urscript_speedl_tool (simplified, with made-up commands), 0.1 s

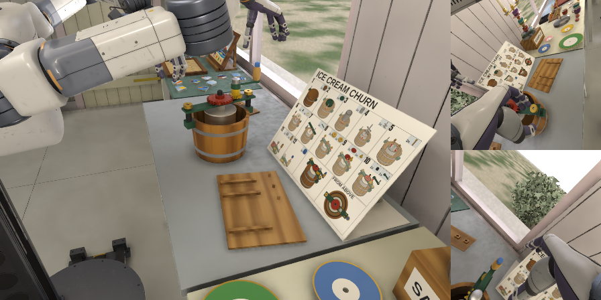R 109 203 936, 4 99 9, 84 -8 53, 96, tips 15 -12 123, 21 102 125, 4 106 125, -13 107 122, -28 105 102. L -165 288 867, 0 100 0, -89 0 46, 35, tips 15 -22 125, 24 -71 125, 7 -72 125, -10 -40 66, -21 -39 60. Base. Camera 1341, 0 53 85, 100 0 0

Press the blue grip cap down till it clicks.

halt
